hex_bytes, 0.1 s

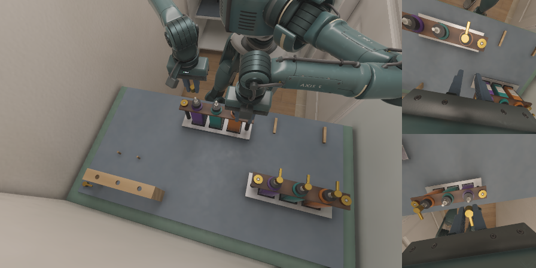R -76 533 395, 0 100 0, -98 0 19, 18. L 80 538 279, 0 100 0, 97 0 -23, 27. Base. Camera 783, -8 91 40, 100 9 0

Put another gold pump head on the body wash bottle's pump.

8007F98398027FD815E95800800800800800800C17800800800
